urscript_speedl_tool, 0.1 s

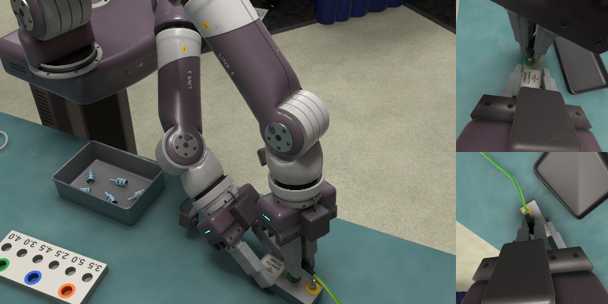R 101 570 403, 10 98 -17, -85 0 -53, 13. L 69 609 421, 62 60 -50, -62 0 -78, 39. Camera 638, 0 67 74, 100 0 0

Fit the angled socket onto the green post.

speedl(in_tool([-0.009, 0.000, 0.020, 0.00, 0.00, 0.00]), a=5) # right
rq_move(255) # right
speedl(in_tool([0.000, 0.000, 0.000, 0.00, 0.00, 0.00]), a=5) # left
rq_move(254) # left
